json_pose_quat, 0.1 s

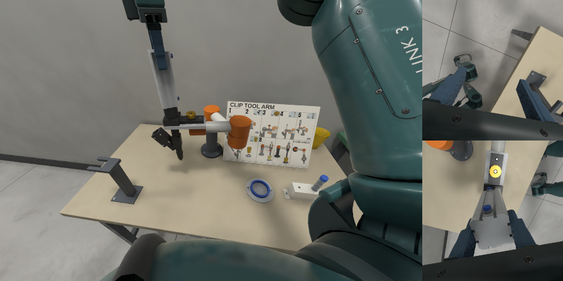R 512 -61 488, 0 0 -100, -100 -1 0, 45. L 350 381 295, 0 -1 -100, 94 -33 0, 78. Base. Head -22 41. Camera 108 -31 566, 70 -28 -65, -37 -93 0
{"right": {"position": [0.512, -0.061, 0.488], "rotation": [0.001, -0.710, 0.704, 0.000], "gripper": 0.045}, "left": {"position": [0.350, 0.381, 0.295], "rotation": [0.003, 0.816, 0.578, 0.000], "gripper": 0.078}, "base": [0.000, 0.000, 0.000], "head": [-0.383, 0.712]}

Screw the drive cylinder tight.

{"right": {"position": [0.511, -0.061, 0.488], "rotation": [0.001, -0.513, 0.858, 0.000], "gripper": 0.035}, "left": {"position": [0.350, 0.380, 0.295]}}
